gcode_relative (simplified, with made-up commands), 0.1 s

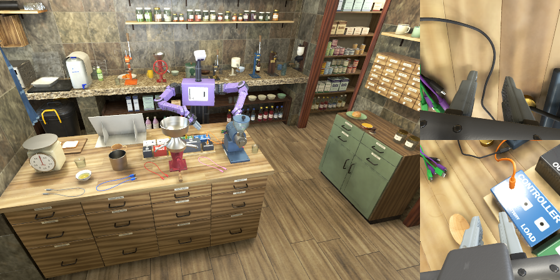R 591 30 108, 12 67 -73, 98 -19 -1, 27. L 577 352 52, -2 0 -100, 100 4 -2, 38. Base. Camera 2428 117 1128, -85 0 -53, 0 100 1

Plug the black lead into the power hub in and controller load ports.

T2 G91 G1 X-0.2 Y-0.4 Z-0.6 A0.0 B0.0 C0.0 S38.3
